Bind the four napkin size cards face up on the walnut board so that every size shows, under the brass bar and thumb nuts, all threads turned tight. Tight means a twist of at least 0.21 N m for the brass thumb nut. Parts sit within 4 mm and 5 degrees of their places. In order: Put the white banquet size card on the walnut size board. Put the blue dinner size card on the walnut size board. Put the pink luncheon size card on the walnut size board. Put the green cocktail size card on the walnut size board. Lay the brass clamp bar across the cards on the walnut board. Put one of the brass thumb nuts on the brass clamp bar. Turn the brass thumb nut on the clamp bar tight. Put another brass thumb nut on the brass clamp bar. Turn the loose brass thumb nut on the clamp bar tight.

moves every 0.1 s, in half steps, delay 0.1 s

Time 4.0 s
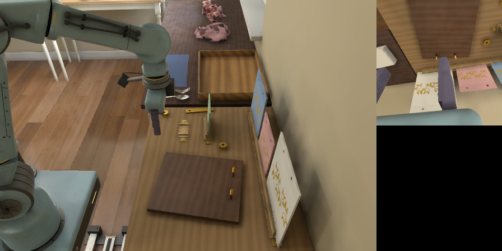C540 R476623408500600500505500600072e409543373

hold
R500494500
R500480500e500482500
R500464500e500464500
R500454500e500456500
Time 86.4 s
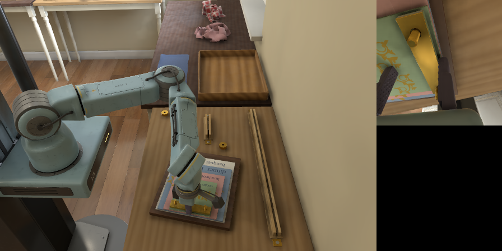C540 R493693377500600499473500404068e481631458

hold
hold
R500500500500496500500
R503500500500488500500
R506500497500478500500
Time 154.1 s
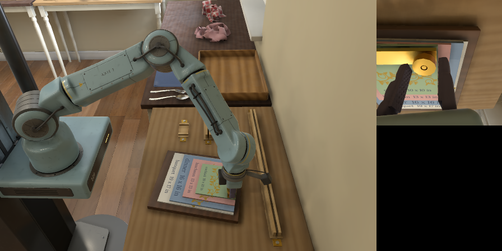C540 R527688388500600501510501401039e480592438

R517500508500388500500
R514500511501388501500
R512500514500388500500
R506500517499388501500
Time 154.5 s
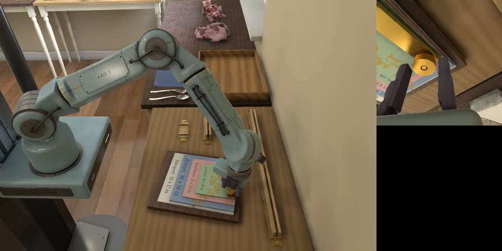C540 R530688390500600500582500443039e479587429

R503500517499388501500
R501500517500388503500
R496500516501388501500
R492500517500388500500
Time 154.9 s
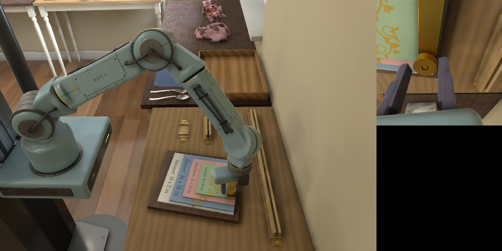C540 R531688394500600501593500536039e477581419

R489500514499390501500
R488502513499390501500
R485502510501388501500
R482500505501388501500
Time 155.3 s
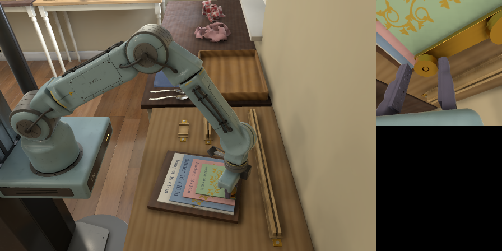C540 R528688397500600500544500590039e475578414

R482500502500390500500
R482500499500390500500
R481500493499388501500
R484500491499388501500
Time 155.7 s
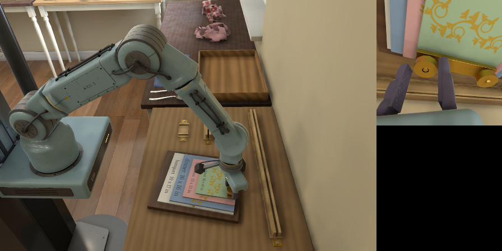C540 R524688397500600500461500592039e472575404

R487502488500388500500
R490502485501390501500e489500454
R492500482501390501500
R497500483500390500500
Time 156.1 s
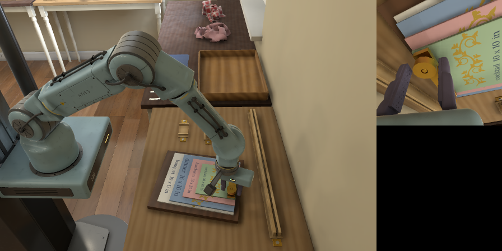C540 R522688393500600500402500520039e469575391

R498502482500388500500
R502502483501388501500
R509500484501392501500
R511500486500392500500
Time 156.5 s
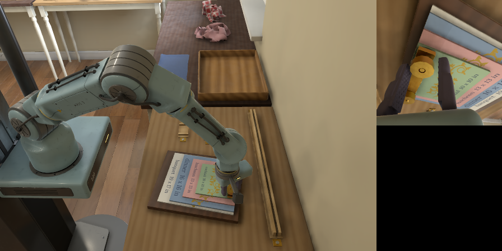C540 R522688390500600500420500440039e467578380

R512502490500402500500
R513500493500414500500
R511500500500432500500
R509500505500456500461
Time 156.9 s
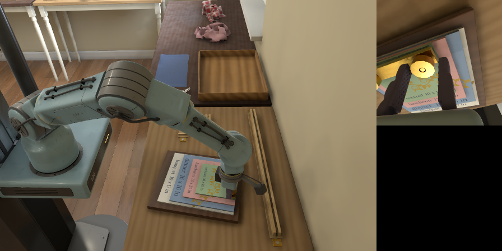C540 R525688388501600500469500405039e466581375

R504502507501476501500
R503502503500490500500
R500500500500496500500
hold
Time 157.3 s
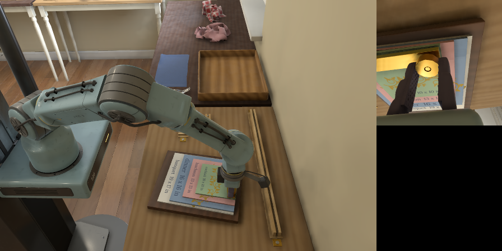C540 R526688389501600501485501401027e467583374

hold
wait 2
R494500497500536500500
R490502499500570500500
R490502502500592500500
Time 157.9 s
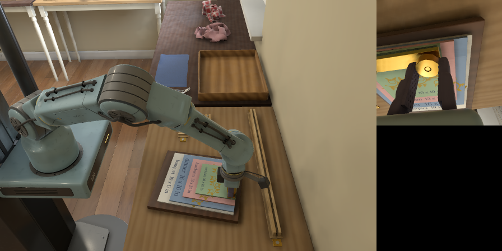C540 R526688390500600501476501403027e467582374

R489502503500602500500
R490500505500608500500
R492500506500612500500
R493500507500614500500
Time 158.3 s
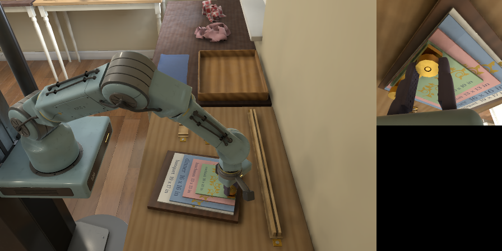C540 R524688391500600501417501444027e468578381

R496500507497618500500
R499500507497618500500
R502500507499620501500
R504500507500618500500
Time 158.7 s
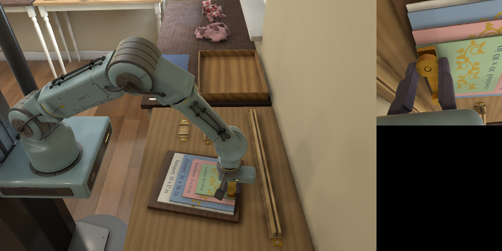C540 R523688394500600501404500527027e470576391

R506498505499618499500
R507498504499620501500
R510498504499620501500
R513498501500618500500
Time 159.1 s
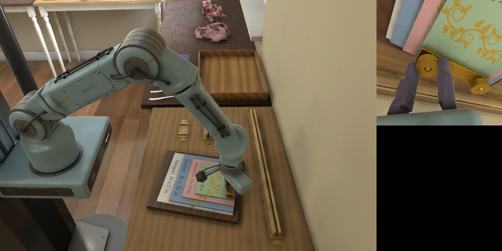C540 R526688396500600501470499595027e473576404

R513498498500618500500
R511498497500618500500
R511496494500618500500
R510496493500616500500
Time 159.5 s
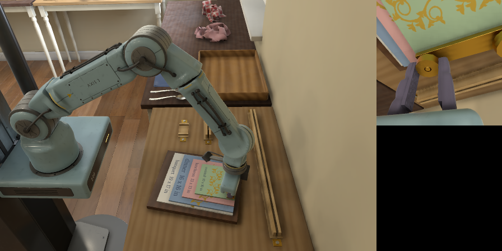C540 R528688395500600501546499589027e475578411

R508496491499616499500e511520552
R505496491499618499500
R502496489499616499500
R500496489500616500500
